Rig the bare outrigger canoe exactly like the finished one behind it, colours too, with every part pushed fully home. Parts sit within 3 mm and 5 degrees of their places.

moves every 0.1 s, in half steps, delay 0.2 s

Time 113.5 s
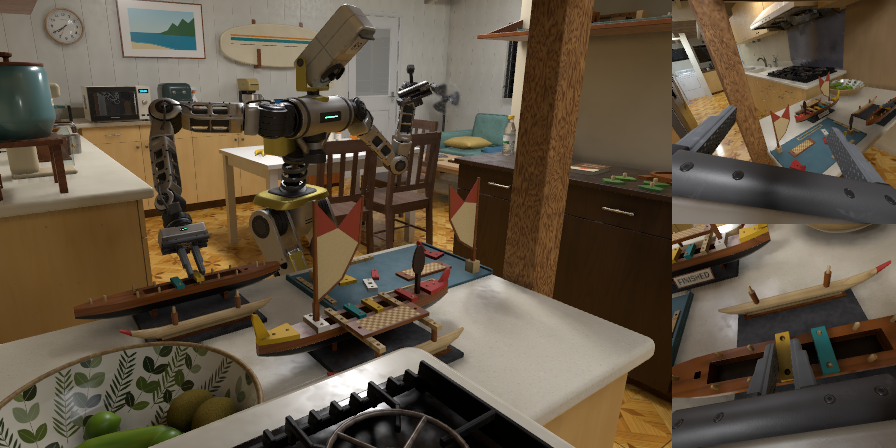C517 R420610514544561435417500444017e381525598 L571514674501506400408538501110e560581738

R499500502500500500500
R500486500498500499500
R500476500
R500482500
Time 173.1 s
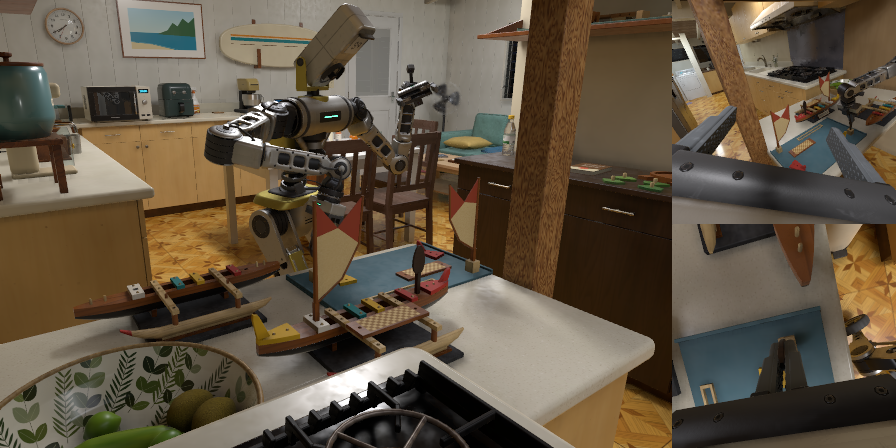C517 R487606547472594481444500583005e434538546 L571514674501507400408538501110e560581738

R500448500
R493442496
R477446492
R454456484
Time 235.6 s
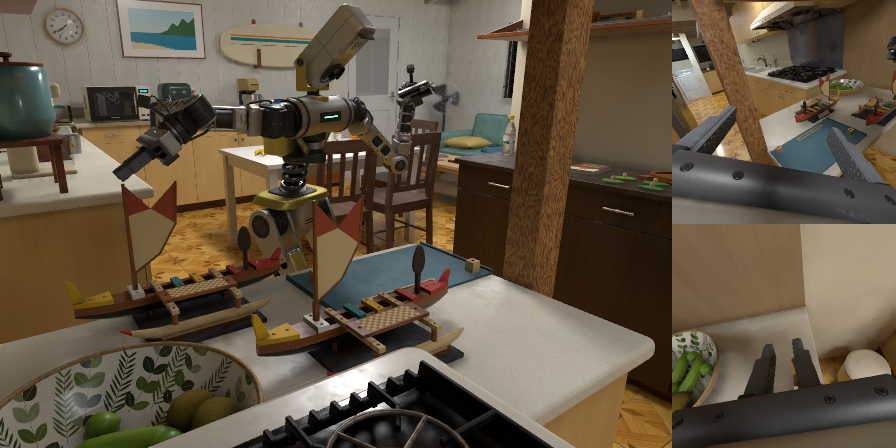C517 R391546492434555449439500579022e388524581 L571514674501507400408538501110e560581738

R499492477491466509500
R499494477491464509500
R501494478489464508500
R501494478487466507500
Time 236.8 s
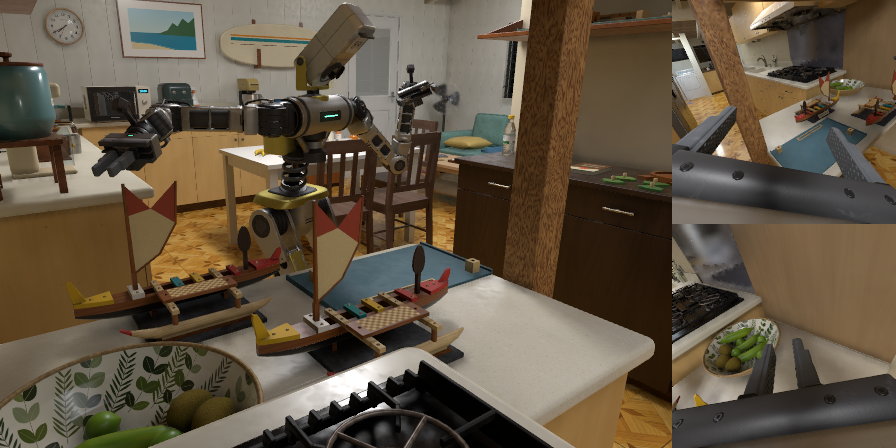C517 R390542480487530405401500513022e380526601 L571514674501507400408538501110e560581738

R506498515487466499500
R505500516487464499500
R506498519488464498500
R507500520487464495500
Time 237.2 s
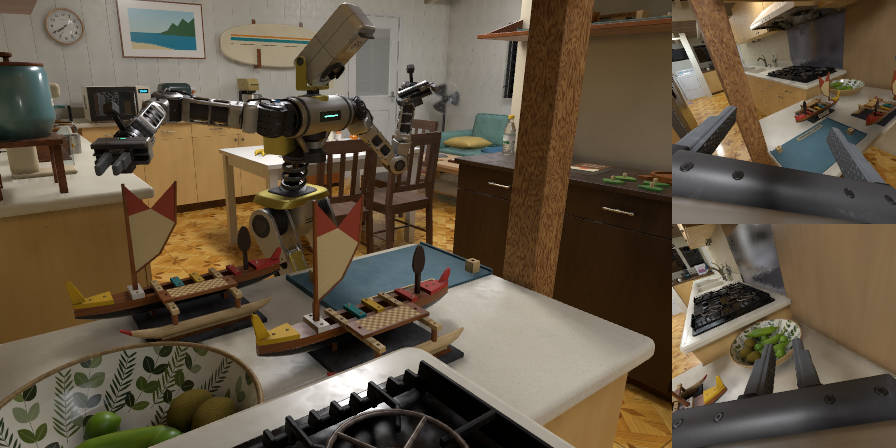C517 R391542483512520403401500488022e380519607 L571514674501507400408538501110e560581738

R509502521487464495500e506492485
R509504521489466496500e501508485
R508504523489466496500e501512482
R507510524491472495500e502508480
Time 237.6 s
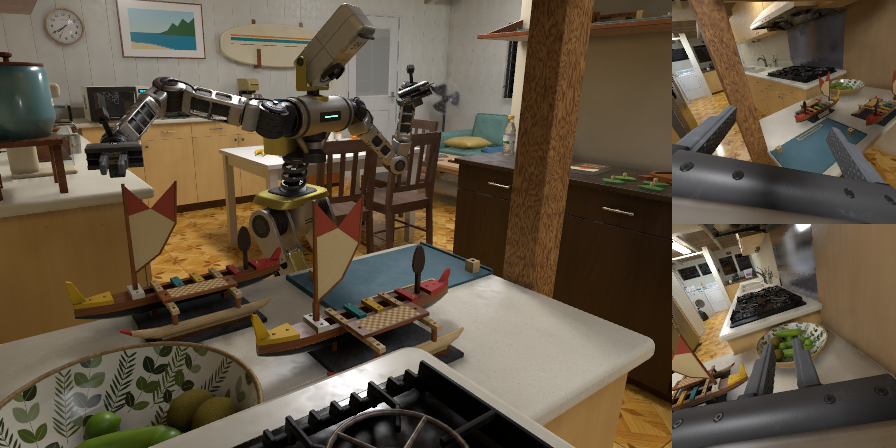C517 R392542487538510408407500462022e382510605 L571514674501507400408538501110e560581738

R505516523493478496500e503504481
R502520517496488498500
R500524509498496499500
R500518504
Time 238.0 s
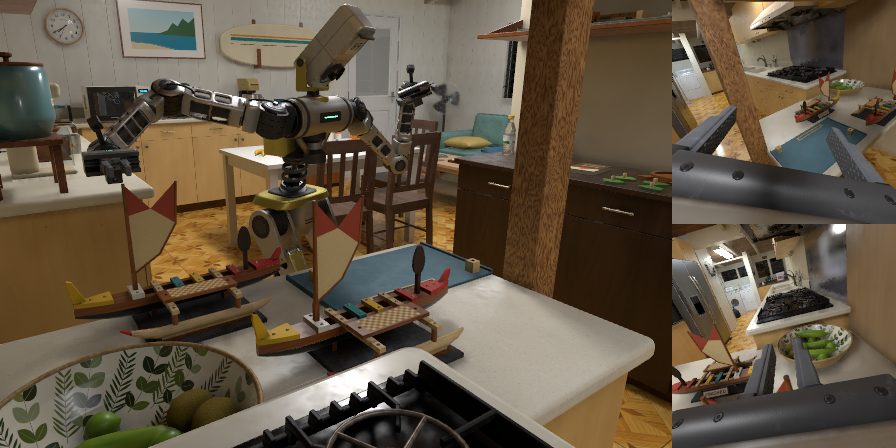C517 R393544492554504416416500446022e382512601 L571514674501507400408538501110e560581739

hold
hold
hold
R500502500500500500478
R500504500
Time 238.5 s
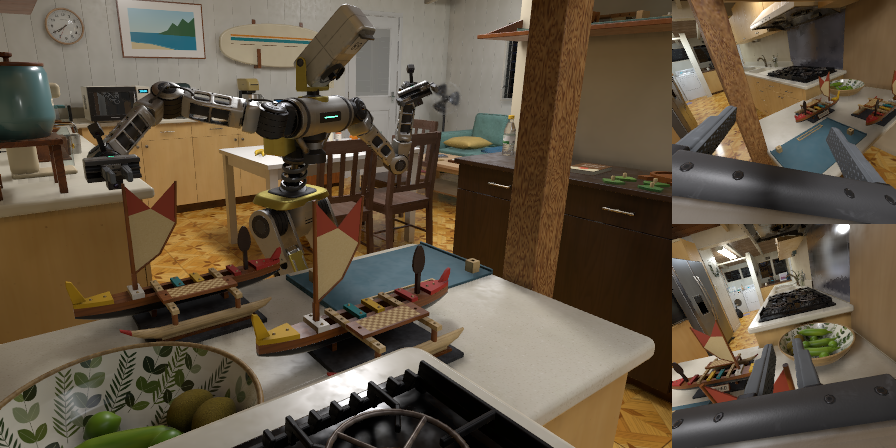C517 R393547493555503417417500445022e382514601 L571514674501507400408538501110e560581739

R500504500
R500506500
R500510500502500501500
R500514500504500502500
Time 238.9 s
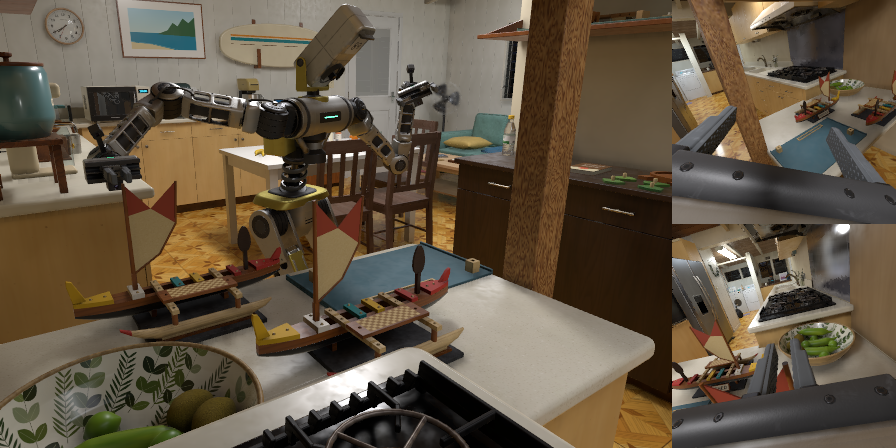C517 R393548493555503417417500445001e382514601 L571514674501507400408538501110e560581739

R500516500
R500520500505500503500
hold
R499516497
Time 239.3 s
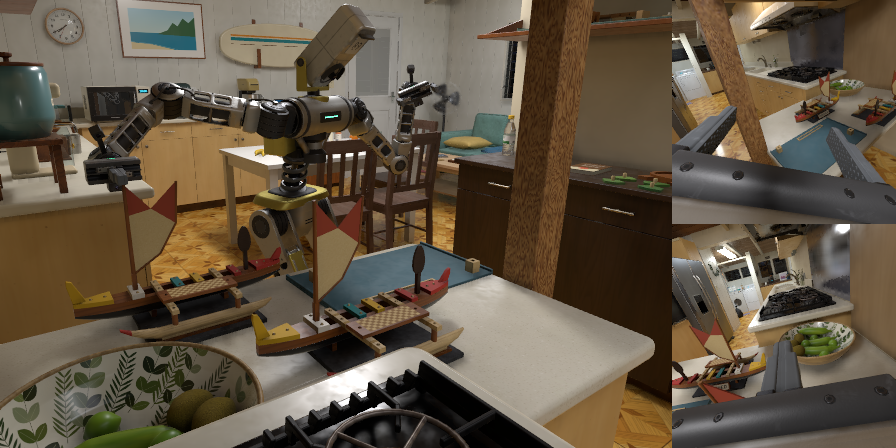C517 R393548494555503417417500445000e382514600 L572514674501506400408538501110e560581738

R499502497502500501500
R499486497500500500500
R500484500
hold
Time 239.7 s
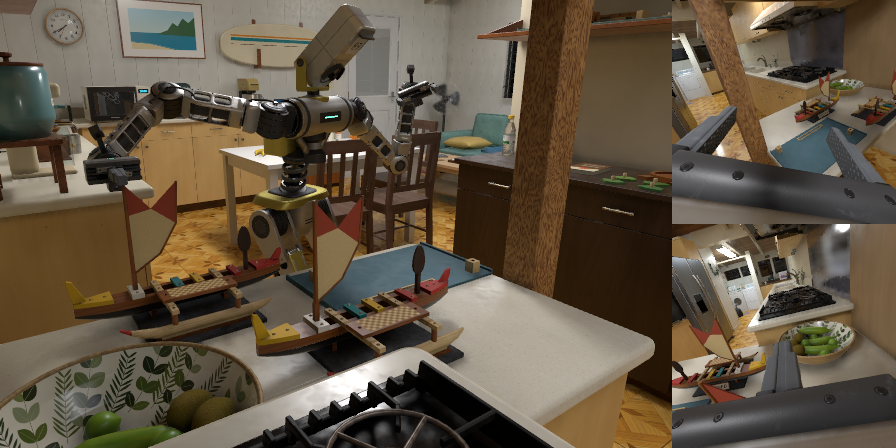C517 R393548493555504417417500445000e382514600 L571514674501507400408538501110e560581738

R500498500
hold
R500498500500500500540
R498490504498500499540
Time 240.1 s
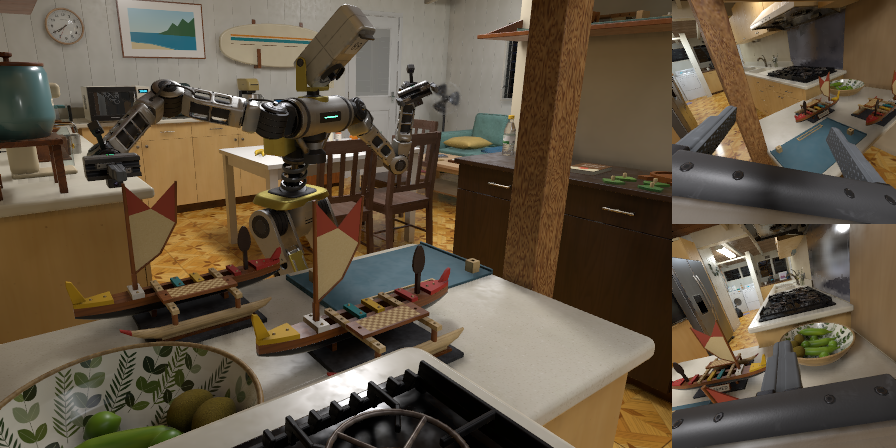C517 R393546493555504417417500445000e382512601 L571514674501507400408538501110e560581739

R495478509500500500540
R493466512500500500540
R491456513500500500540e509464509
R489454512500500500533e511460508
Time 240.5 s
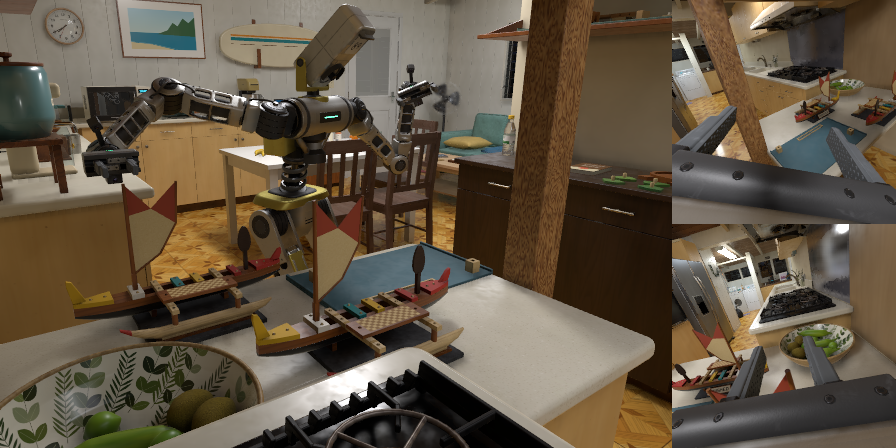C517 R392543494555504417417500445061e382511602 L571514674501507400408538501110e560581739

R492454511
R492466514
R492480514
R493492508
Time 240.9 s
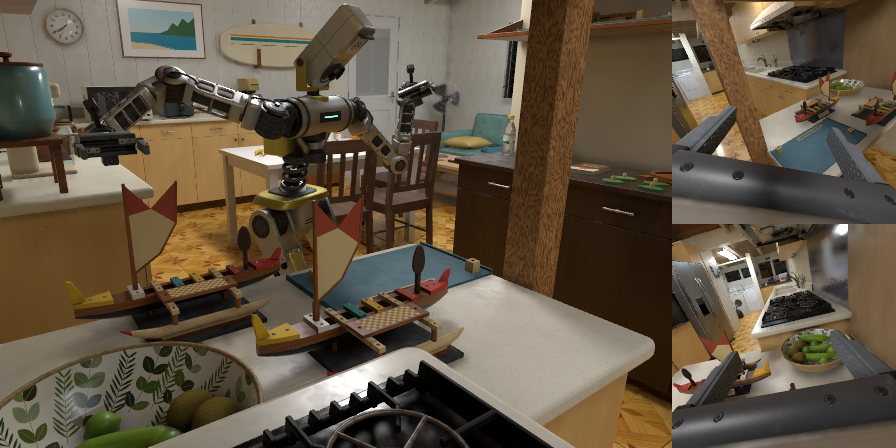C517 R390533497555504417416500445108e384503604 L571514674501507400408538501110e560581738

hold
R500500500
hold
hold
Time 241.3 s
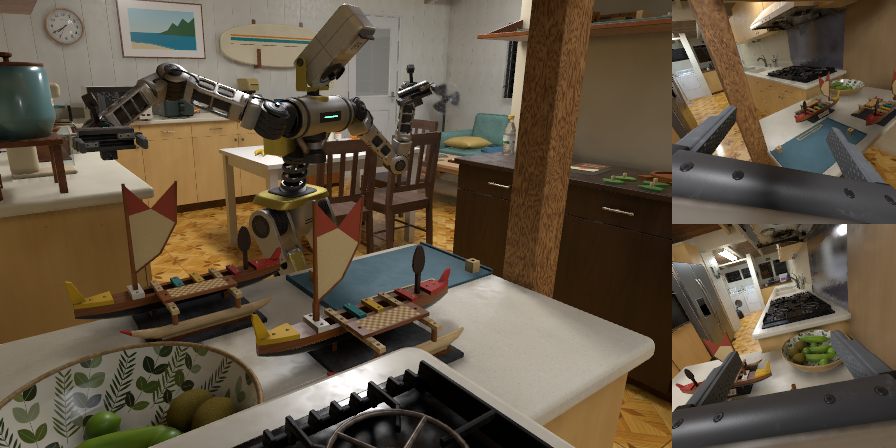C517 R389532499555504417417500445108e385501606 L571514674501507400408538501110e560581738

hold
hold
hold
hold
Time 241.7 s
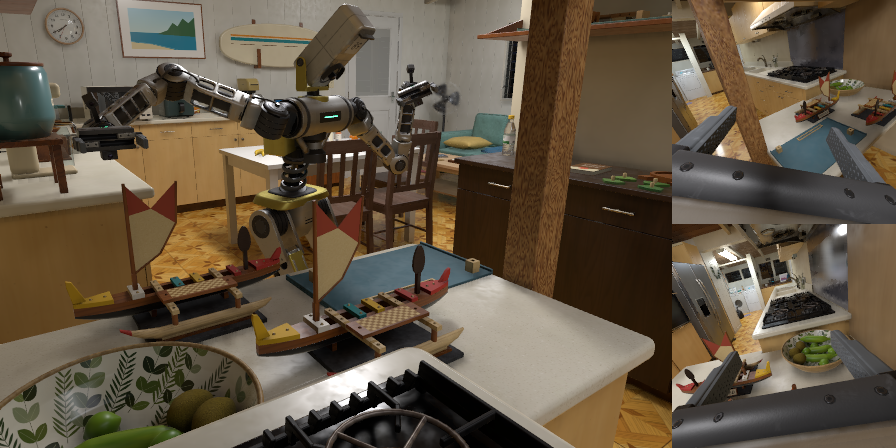C517 R389532499555504417417500445108e385501606 L571514674501507400408538501110e560581738

hold
hold
hold
hold
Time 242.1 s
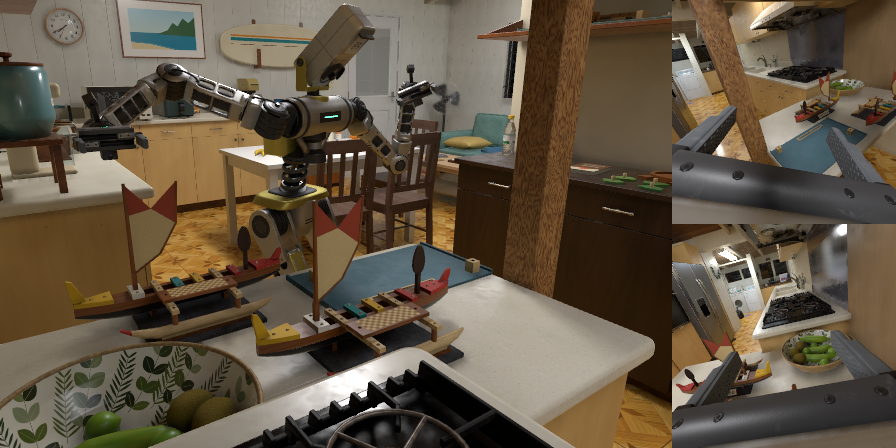C517 R389532499555504417417500445108e385501606 L571514674501507400408538501110e560581738

done
